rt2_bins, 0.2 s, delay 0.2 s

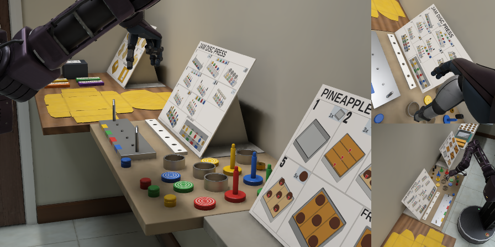R 433 -146 263, 0 0 -100, 100 0 0, 74, tips 13 -5 104, 20 81 106, 5 83 105, -9 34 57, -18 33 50. Base. Camera -443 -1050 463, 73 63 -27, 66 -75 1

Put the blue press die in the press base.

0 120 101 127 128 128 133 79 128 132 129 128 125 128 128 128 128 128 128 128 128 128 128 128 128 128
